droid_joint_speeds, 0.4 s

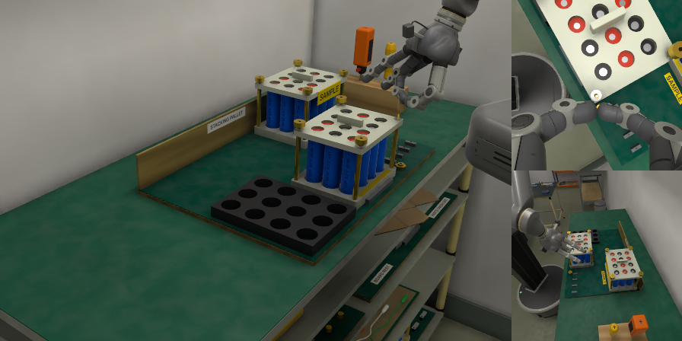R joints -28 38 -56 127 48 72 -87, 478 -31 183, 9 40 -91, 99 -12 4, 0, tips 0 -12 158, 30 119 162, 0 11 160, -30 120 161. Torso joints 838. Base. Camera -393 843 623, 77 -45 -45, -50 -87 2

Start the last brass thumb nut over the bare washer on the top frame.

[0.00, 0.00, 0.00, 0.00, 0.00, 0.00, 0.00, 0.79, 0.000, -0.025, 0.003, 0.000, 0.009, -0.008, 0.000, 0.024, 0.001, 0.000, 0.008, -0.005, 0.000, 0.000, 0.000, 0.000]
